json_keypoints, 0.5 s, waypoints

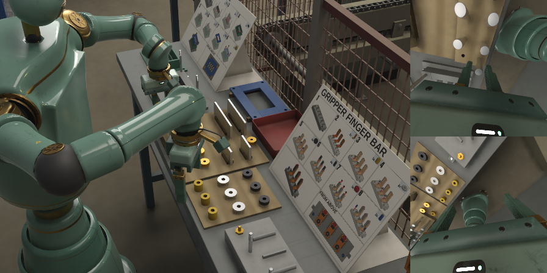R 471 -246 220, 0 -1 -100, -17 -98 1, 110. L 326 243 80, 1 0 -100, -91 -41 -1, 30. Base. Camera 607 -1144 1041, -8 79 -61, 100 9 -2
{"right": {"points": [472.1, -245.0, 339.6, 482.7, -181.6, 219.2, 460.3, -309.7, 220.0]}, "left": {"points": [324.5, 243.6, 199.8, 302.9, 233.1, 79.6, 348.3, 253.7, 80.0]}, "base": [0.0, 0.0, 0.000]}

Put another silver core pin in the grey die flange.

{"right": {"points": [472.3, -245.2, 339.7, 482.9, -181.8, 219.4, 460.5, -309.8, 220.1]}, "left": {"points": [323.9, 243.9, 200.4, 316.0, 239.6, 80.3, 334.2, 247.8, 80.5]}}
